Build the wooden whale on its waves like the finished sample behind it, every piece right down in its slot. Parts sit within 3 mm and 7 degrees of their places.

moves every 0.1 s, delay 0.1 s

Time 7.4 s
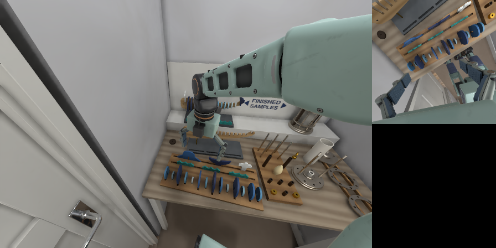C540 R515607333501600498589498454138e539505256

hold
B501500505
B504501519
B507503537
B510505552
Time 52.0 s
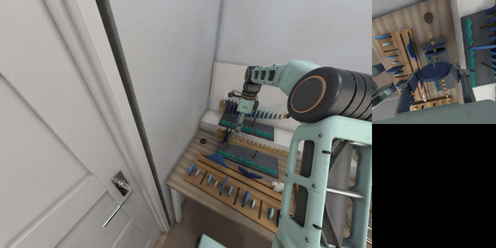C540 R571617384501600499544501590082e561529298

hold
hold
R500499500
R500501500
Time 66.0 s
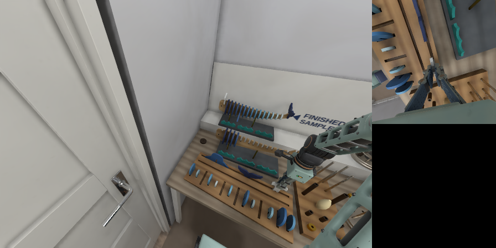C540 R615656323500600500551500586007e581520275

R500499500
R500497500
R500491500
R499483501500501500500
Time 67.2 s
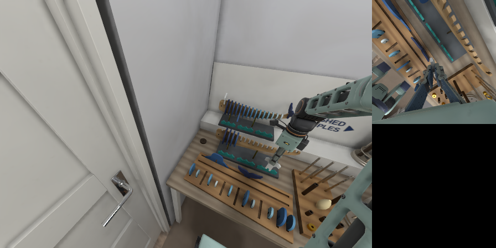C540 R601628340500600499578500563007e567513272

R474483531500518500500
R474485532501518500500
R475487531501519500500
R475487531500519501500
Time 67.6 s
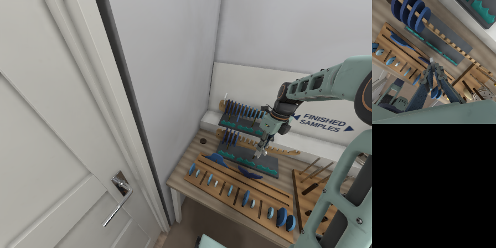C540 R590620353500600500592500539007e563514277

R475488532500519501500
R475490532500518500500
R475490531500518500500
R474489532501519500500
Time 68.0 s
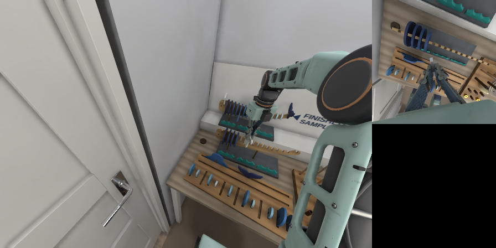C540 R578615367500600499599500512007e559517285

R475490532501519500500
R475491531500518500500
R475492531500518500500
R475493532501519500500
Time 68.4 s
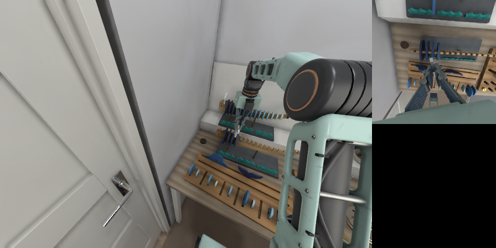C540 R567611380500600499599500484007e555523294

R476495531501518500500
R478498528500516500500
R484503521500512500500
R490506513501507500500
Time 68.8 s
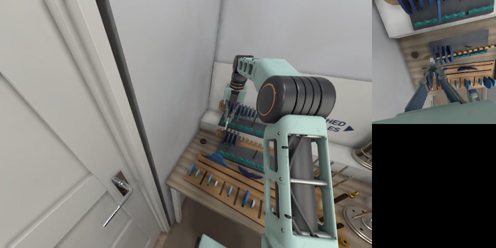C540 R557609393500600499592500460007e550532304

R496505505501503500500
hold
hold
hold
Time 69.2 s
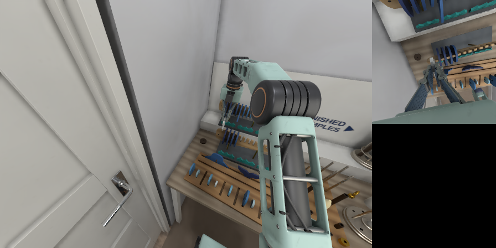C540 R555611395500600500590500456007e549535307

R501503499
R501508499
R500511500
R500513500
R500513500
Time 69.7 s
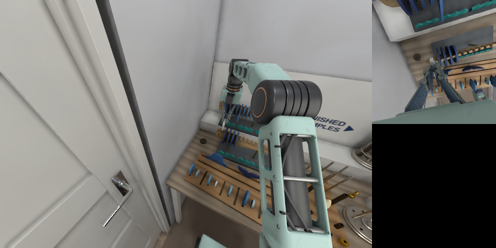C540 R556614395500600500590500456007e549535307

R500513500
R500512500
R500510500
R500505500
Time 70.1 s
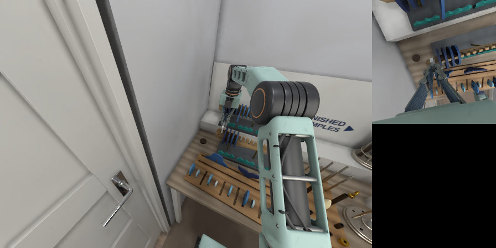C540 R555620395500600500590500456007e549536308

hold
R500502500
hold
R500502500500500500512
hold
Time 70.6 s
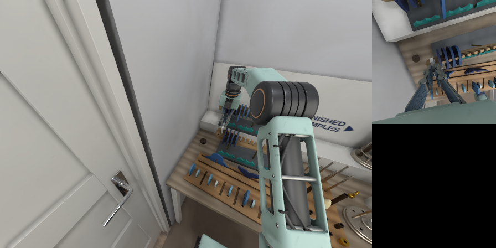C540 R555621395500600500590500456007e549536308

hold
hold
R500499500
R500495499
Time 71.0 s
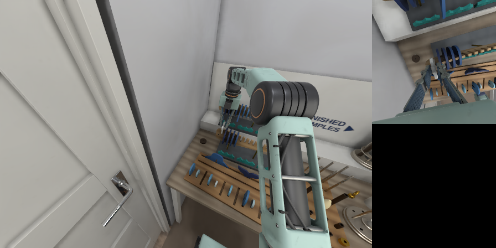C540 R555621395500600500590500456019e549536308

R499493496500500500514
R496498487500501500500
R493508478500502500531
R491520470500503500500
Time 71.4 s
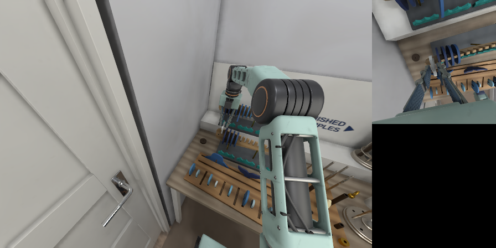C540 R555620392500600500590500455026e548533305

R490528465500503500530
R489533464500503500500
R489533465500503500525
R489533466499502500500
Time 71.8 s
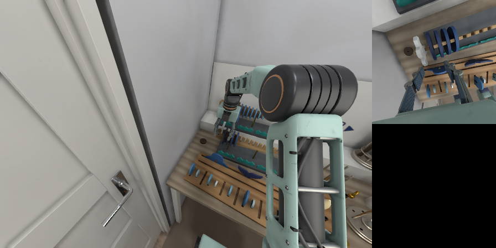C540 R551631378500600501587500452068e546525297

R491530470499502500513
R493523477
R496515486500501501500
R498507494
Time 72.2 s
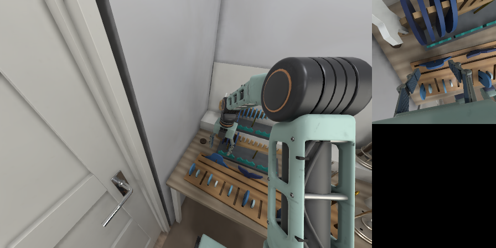C540 R547643366500600500586500449088e544522294

hold
hold
R500505500
R500511500
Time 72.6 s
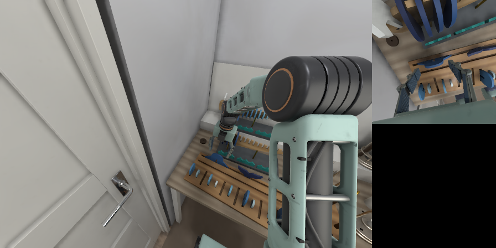C540 R546645364499600500586501449088e545522293

R499521500
R499527500
R499526500500500499500
R500518500500501499479
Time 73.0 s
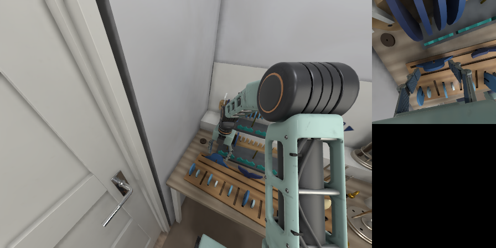C540 R546653364499600500586500449088e545525297

R500509500
R500503500500500500500
R500501500
hold
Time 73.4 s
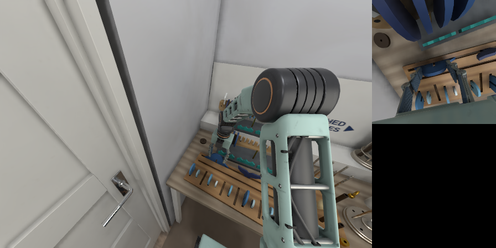C540 R546658364500600500585500448073e544527300

R500500500
R500497500500500500492
R500490500
R501481500500499500500
R502466501500498500500
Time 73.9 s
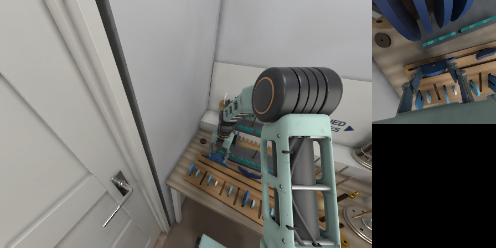C540 R546656364500600500586500448072e544526299

R504453502500495500500
R507447503499491500500
R510449505499486500500
R512456507499483500500
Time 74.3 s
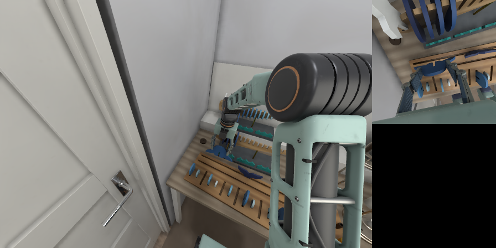C540 R548638365500600500589500455072e545520291

R513465507500482500500
R515473507500481500500
R515479507500480500500
R514484508500480500500
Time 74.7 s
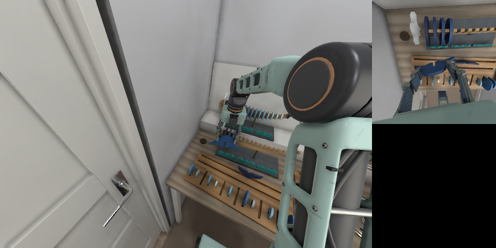C540 R554622368500600500598500480072e549517287

R514487508500481500500
R514490507500481500500
R515492507500481500500
R514494507500481500500
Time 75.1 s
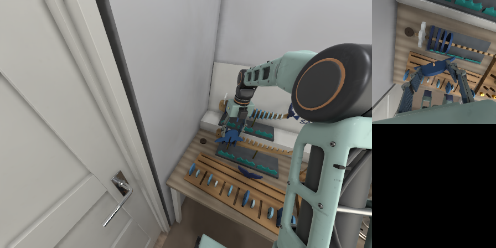C540 R560616371500600500600500510072e552518287

R514495507500481500500
R514496507500481500500
R514498507500481500500
R515499508500481500500
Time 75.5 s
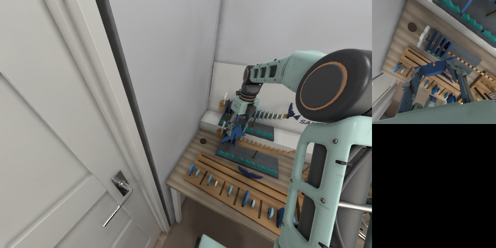C540 R566614374500600500593500538072e556520289

R514499508500481500500
R514500507500481500500
R514501507501481499500
R514502507501481500500
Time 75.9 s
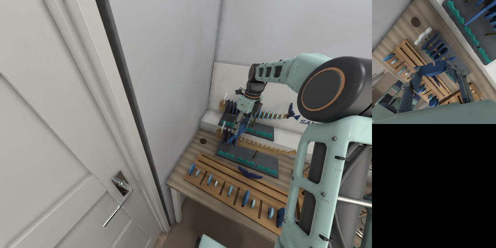C540 R572613377500600499578500563072e561523292

R514502507500481500500
R514503507500481500500
R513504507500483500500
R510503505500487500500
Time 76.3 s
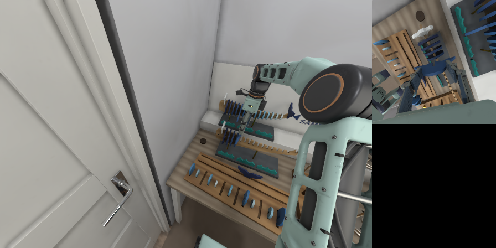C540 R578614380500600500557500582072e565526295

R507501503500491500500
R503500501
hold
hold
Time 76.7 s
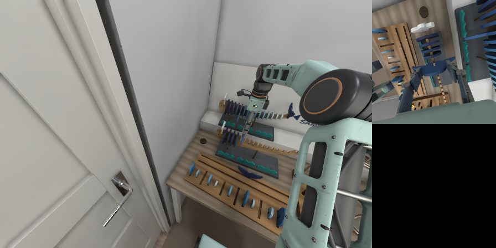C540 R581615382500600500544500590072e567528296

R500500500
R500501500
R500506500
R499512500
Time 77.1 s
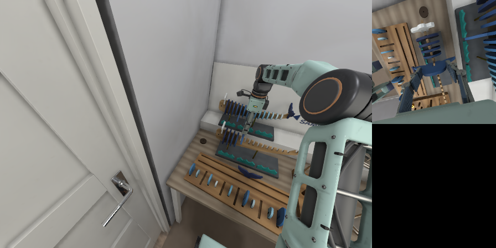C540 R581616382500600500545500589072e567528296

R499516500501501500500
R500518500
R500520500
R500520500
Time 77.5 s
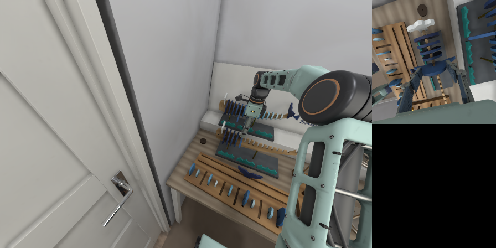C540 R581623382500600500545500589072e568529297

R500520500
R500519500
R500520500
R500519501
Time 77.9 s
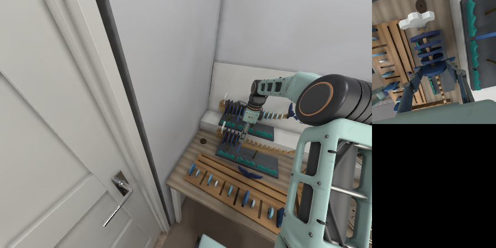C540 R581632382500600500545500589072e568531299

R500517500
R500515500e497504505
R500509500e497503504
hold
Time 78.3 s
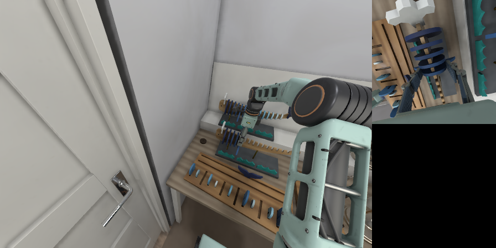C540 R581638382500600500545500589072e568533301

hold
R500500500
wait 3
R500500500500500500512
hold
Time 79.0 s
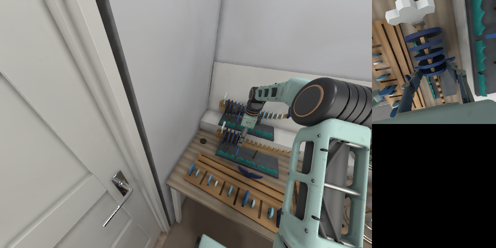C540 R581638382500600500545500589072e568533301

hold
hold
hold
R500495501
R500487500
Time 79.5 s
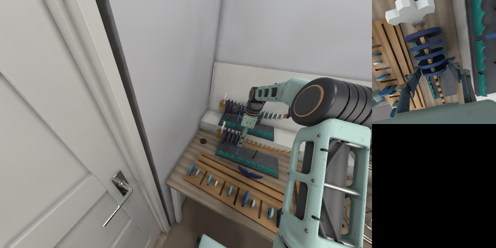C540 R581638382500600500545500589084e568533301

R501476495
R503468487
R506470473
R509479461499501500500
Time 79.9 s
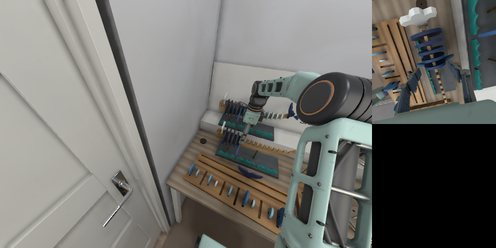C540 R582629379500600501545499589084e567529297

R510491452
R511500450500501500500
R512506450500501500500
R512509450499501500500
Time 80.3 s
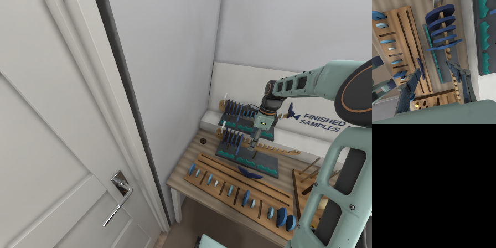C540 R586624361500600501546499589084e566517282

R511512450
R510513452499502500500
R511514452
R511515451
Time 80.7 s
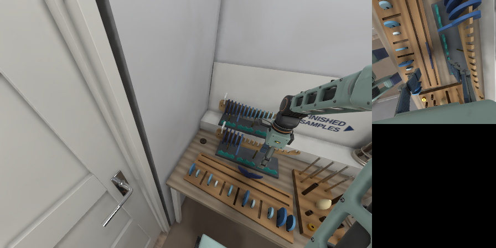C540 R591629339500600501548499588084e564511269

R511516452499501500500
R511516452
R511516452499501500500
R510517452499502500500
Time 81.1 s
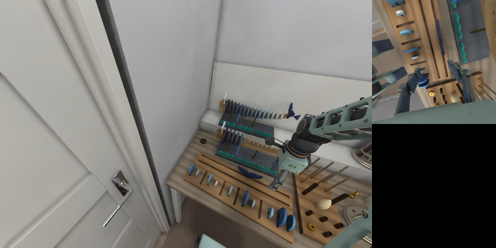C540 R596635318500600501549499587084e562507260

R510517455
R510517458
R507515467
R504512479500501500500
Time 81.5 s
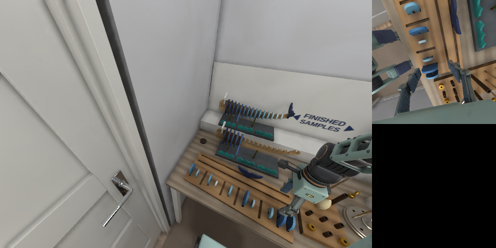C540 R601643299500600500551500586084e562506255

R502507490
hold
R500500500
hold
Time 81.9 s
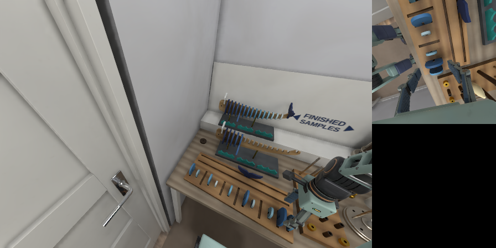C540 R602646293500600501551499586084e563506254

hold
R500505500
R500512500
R501523500
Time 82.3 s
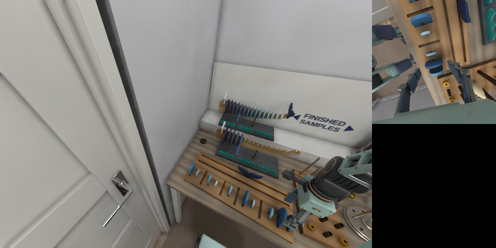C540 R602647293500600500551499586084e564507254

R501533500
R500532500
R500523500500500500478
R500512500
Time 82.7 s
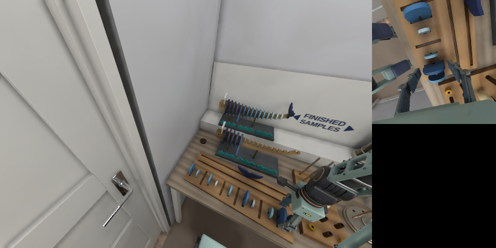C540 R602659293500600500551500586084e573511262

R500505500
hold
hold
hold
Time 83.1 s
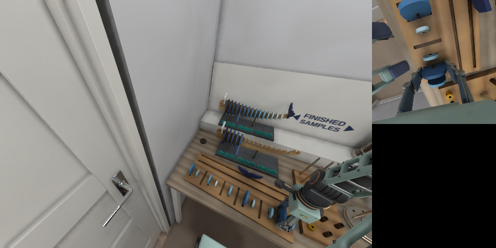C540 R602662293500600500552500586069e576513264

R500498500500500500492
R500492500
R500484500
R499473509
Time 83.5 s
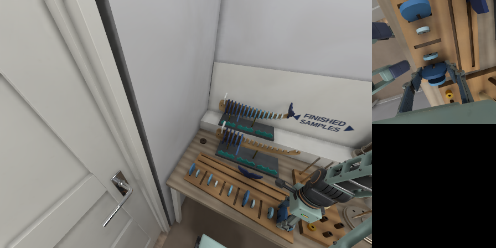C540 R602660293500600500552500586068e575512263

R497464521499499500500
R494464534
R492469542500499500500
R492473548500498500500
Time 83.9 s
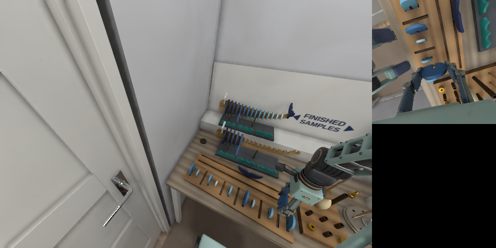C540 R600646303501600499551500586068e566508259

R492476549
R491479551
R491481552501499500500
R491483552501498500500
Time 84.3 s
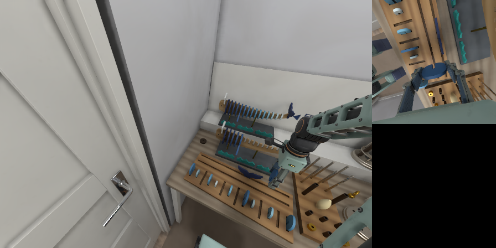C540 R596635325501600499549501587068e564509264

R491483551501498500500
R491483552
R491484553501498500500
R491485552
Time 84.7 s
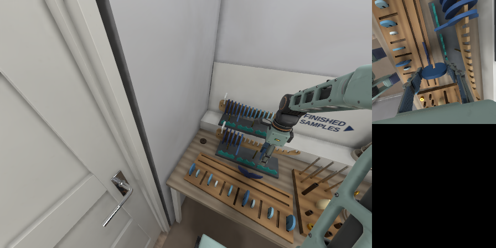C540 R592628347501600499547501588068e566513274

R491484553501499500500
R491486552501499500500
R492488550500498500500
R494492541
